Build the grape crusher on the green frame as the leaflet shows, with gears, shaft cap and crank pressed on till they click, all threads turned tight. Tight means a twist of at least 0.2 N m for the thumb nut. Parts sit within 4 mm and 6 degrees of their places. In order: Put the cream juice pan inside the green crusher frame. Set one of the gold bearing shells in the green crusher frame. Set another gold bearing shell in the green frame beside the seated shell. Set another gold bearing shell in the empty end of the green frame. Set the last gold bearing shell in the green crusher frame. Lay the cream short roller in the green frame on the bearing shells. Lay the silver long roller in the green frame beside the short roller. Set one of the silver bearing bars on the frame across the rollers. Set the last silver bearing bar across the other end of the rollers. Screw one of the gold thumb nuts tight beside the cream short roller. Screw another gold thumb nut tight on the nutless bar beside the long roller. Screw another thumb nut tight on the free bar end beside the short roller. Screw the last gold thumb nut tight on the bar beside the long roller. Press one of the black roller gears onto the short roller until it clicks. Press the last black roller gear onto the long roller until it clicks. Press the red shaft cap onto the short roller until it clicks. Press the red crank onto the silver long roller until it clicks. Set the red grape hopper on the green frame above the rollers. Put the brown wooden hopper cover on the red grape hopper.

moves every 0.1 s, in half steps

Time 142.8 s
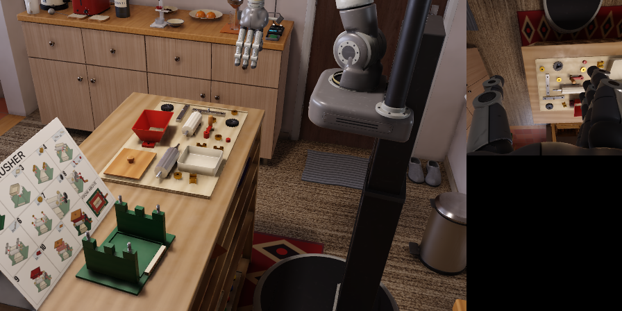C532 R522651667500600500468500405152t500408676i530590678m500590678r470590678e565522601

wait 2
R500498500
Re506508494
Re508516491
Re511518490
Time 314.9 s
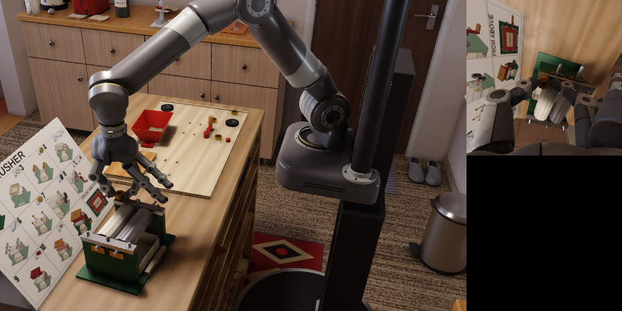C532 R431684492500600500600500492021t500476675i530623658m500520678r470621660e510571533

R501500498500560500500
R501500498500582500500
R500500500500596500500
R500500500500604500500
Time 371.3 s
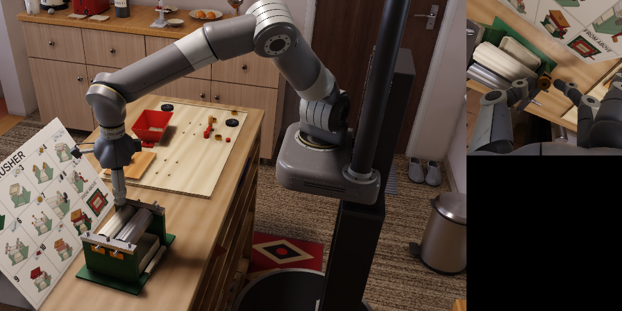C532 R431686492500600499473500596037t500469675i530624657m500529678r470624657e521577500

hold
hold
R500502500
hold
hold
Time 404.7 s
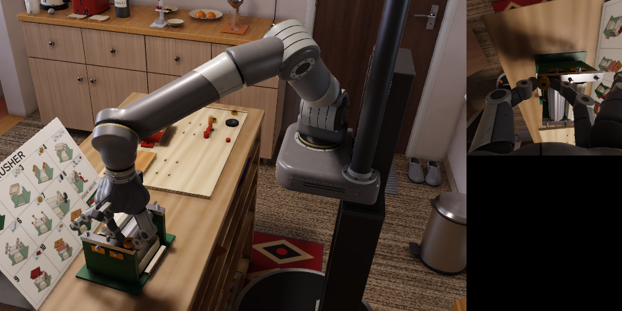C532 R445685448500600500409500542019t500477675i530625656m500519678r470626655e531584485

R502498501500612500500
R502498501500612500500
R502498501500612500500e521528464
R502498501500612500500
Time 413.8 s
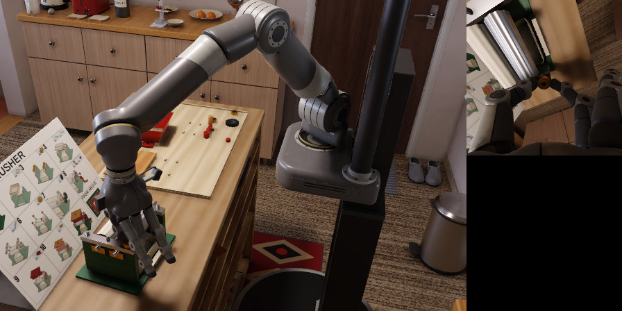C532 R445685447500600500571500430021t500476675i530614666m500520678r470626656e517578504

R501500498500528500500
R501500498500560500500
R500500500500582500500
R500500500500598500500
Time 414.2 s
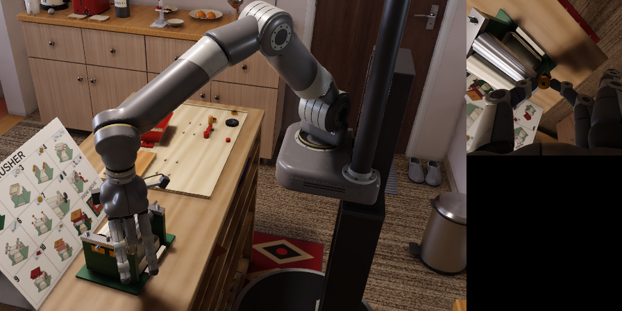C532 R445685447500600501538501408020t500476675i530614666m500520678r470626656e518578502

R500500500500606500500e520504474
R500500500499606502500
R500500500499606502500
R498500499500608500500
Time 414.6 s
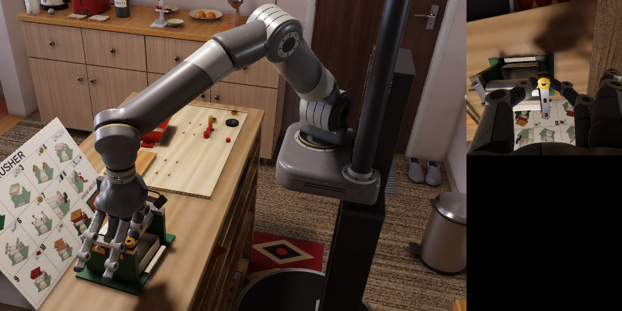C532 R445685448500600500449500414020t500476675i530614666m500520678r470626656e522579496

R498500499500608500500e518510469
R500500500500608500500
R499500502499610502500
R499500502499610502500
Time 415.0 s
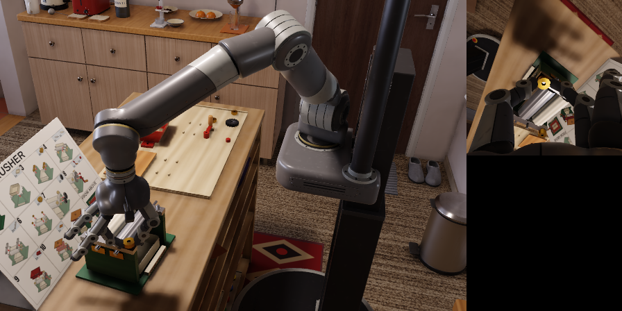C532 R445685448500600500404500472020t500476675i530614666m500520677r470626656e527581490

R499500502500610500500e521518468
R499500502500610500500
R499500502500610500500
R499500502500610500500
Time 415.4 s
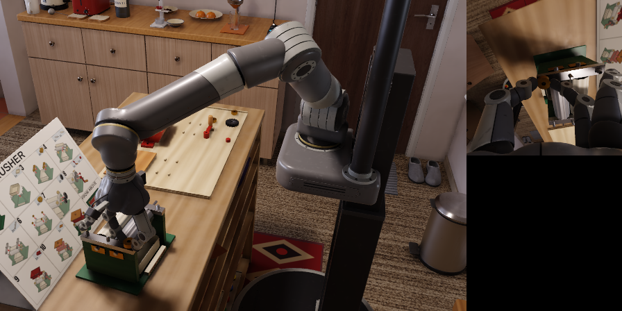C532 R445685448500600500422500563020t500476675i530614666m500520678r470626655e531584484

R499500502500608500500e523524465
R499500502500608500500
R501500503502610501500
R501500503502610501500
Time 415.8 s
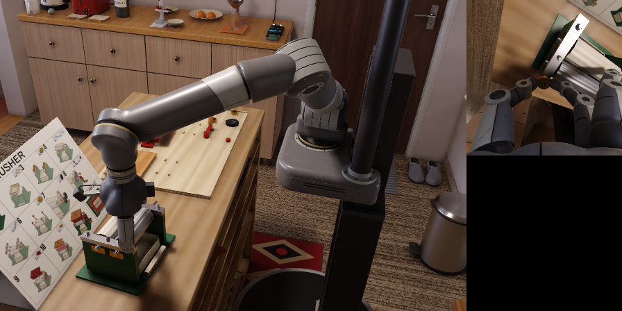C532 R445685448500600500496500600020t500476675i530614666m500520678r470626655e536590476

R499500502500610500500
R501500503500610500500e519538465
R501500503500608500500
R502500501500608500500
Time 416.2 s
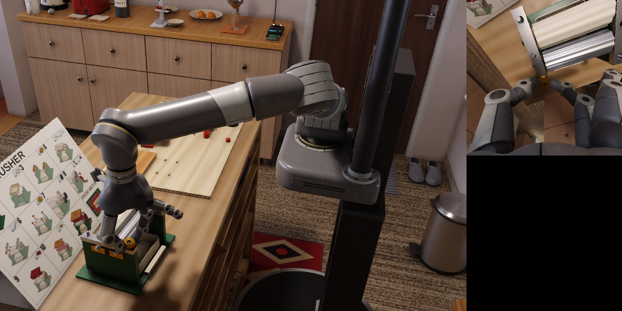C532 R445685448500600500572500569020t500476676i530614666m500520678r470626655e540598469

R501500503500594500500
R501500503500574500500
R501500503500544500500
R501500503500516500500
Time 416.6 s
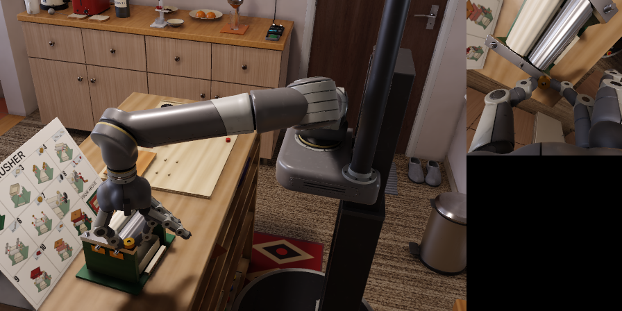C532 R445685447500600500596500529020t500476676i530614666m500520678r470626655e542604465

hold
hold
Rt500512496i500503498m500483494
Rt500502499i500501500m500497499
Rt500499500m500501500
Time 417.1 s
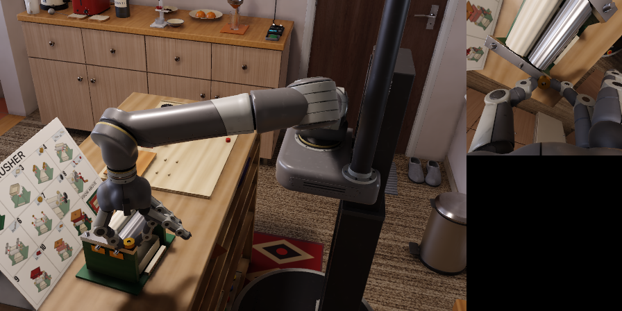C532 R445685448500600500596500528021t500476676i530615665m500520678r470626655e542605465

Rt500498500i500499501m500502500
Rt500497500m500503500
Rt500494500i500502498m500507500
Rt500494500i500506495r500499501
